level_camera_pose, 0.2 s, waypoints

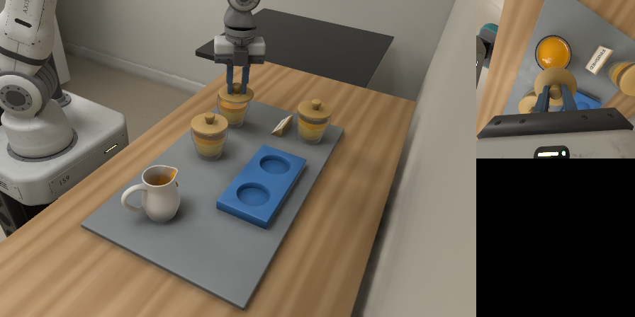R 23 443 826, 0 100 0, 100 0 9, 22. Camera 1394, 4 62 78, 100 -6 0
R506611456500600500600500509022

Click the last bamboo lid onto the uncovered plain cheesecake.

R506611456500600500600500509001
